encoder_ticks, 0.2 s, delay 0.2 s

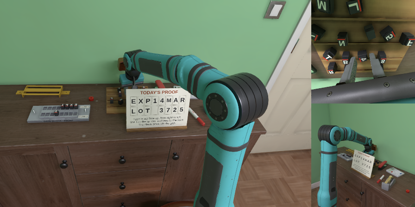R joints -28 5 107 -2 52 7, 665 319 42, 24 10 -97, -38 93 0, 31. Camera -249 284 745, 76 -9 -64, -4 -99 9
1726,2107,3268,2025,2645,2131,31

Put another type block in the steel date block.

1726,2110,3276,2025,2633,2131,31
